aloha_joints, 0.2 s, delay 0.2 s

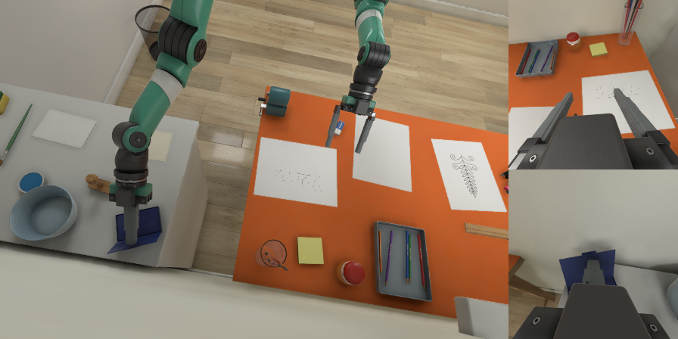R joints 17 33 46 36 -32 -45, 593 -307 68, 81 7 -59, 9 -100 0, 0. L joints 0 -40 136 0 -51 0, 243 200 94, 72 0 -70, 0 -100 0, 80. Torso joints 410. Camera 625 -74 704, -39 4 -92, -15 98 11
[0.000, -0.694, 2.374, -0.003, -0.883, 0.003, 1.00, 0.305, 0.572, 0.804, 0.627, -0.561, -0.789, 0.00, 0.410]

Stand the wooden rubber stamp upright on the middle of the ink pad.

[0.001, -0.695, 2.375, -0.002, -0.883, 0.002, 1.00, 0.302, 0.376, 1.268, 0.292, -0.730, -0.367, 0.52, 0.410]
